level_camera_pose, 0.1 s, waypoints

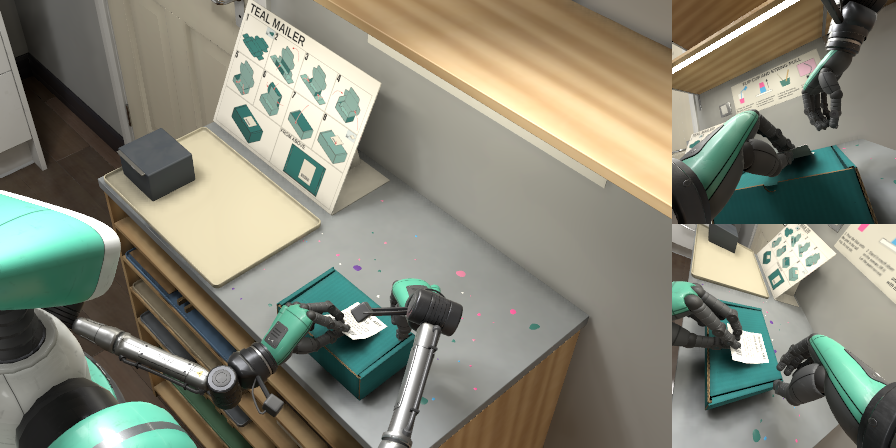R 114 1144 922, -6 99 9, -6 -10 99, 14, tips 15 33 124, 21 62 125, 4 62 126, -13 63 122, -28 65 109. L 13 1169 938, 79 46 42, -23 84 -49, 0, tips 15 -40 124, 24 -49 125, 7 -53 125, -10 -43 56, -22 -42 51. Base. Camera 2083, 0 70 71, 100 -1 0
R528786480494599509494490599014t500500500i500500500m500500500r500500500l500500500 L503792485579546542477584451000t500500500i500500500m500500500r500500500l500500500 B500500500

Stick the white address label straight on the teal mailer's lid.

R528786480494599509495490599014r500501500 L503792485578546541477583450000t503487495i499505498m499505498r501501500l501502502
